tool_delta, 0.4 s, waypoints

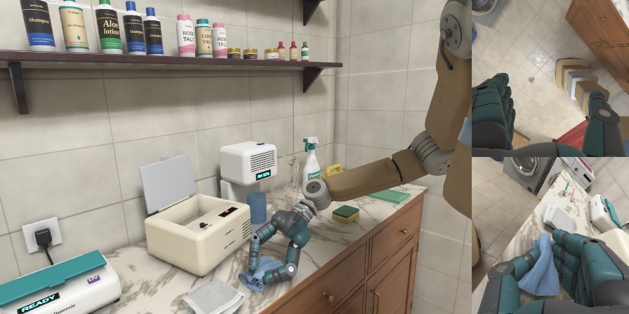R 40 460 658, -69 56 -45, -72 -53 45, 21, tips 0 -33 180, 43 14 184, 14 14 184, -14 14 184, -43 14 184. L 91 52 -68, 0 100 0, 9 0 100, 156, tips 0 97 180, 43 -93 183, 14 -93 183, -14 -93 183, -43 -93 183. Camera 1339, -1 23 97, 100 5 0

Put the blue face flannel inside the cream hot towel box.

R502503496500499500497t500499500i500492499m500492499r500501499l500497499 L501500500500500500500
